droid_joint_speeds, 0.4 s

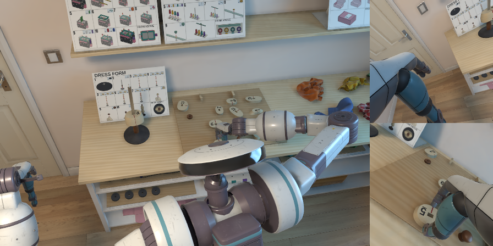R joints 119 74 -111 126 42 -55 77, 628 -313 832, -2 8 -100, 100 -9 -3, 30, tips 21 21 153, 22 90 154, 9 54 84. L joints 27 60 46 120 71 -103 7, 503 597 1106, 0 0 -100, -100 0 0, 119, tips 22 14 152, 30 -130 154, 6 -130 154. Torso joints 411. Base. Camera -305 301 2150, 63 -27 -73, -38 -92 1

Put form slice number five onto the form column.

[0.02, 0.01, 0.02, 0.01, 0.03, -0.02, -0.02, 0.87, 0.000, 0.000, 0.000, 0.000, 0.000, 0.000, 0.000, 0.000, -0.006, 0.00, 0.00, 0.00, 0.00, 0.00, 0.00, 0.00, 0.00, 0.000, 0.000, 0.000, 0.000, 0.000, 0.000, 0.000, 0.000, 0.000, 0.000, 0.000, 0.000, 0.000]
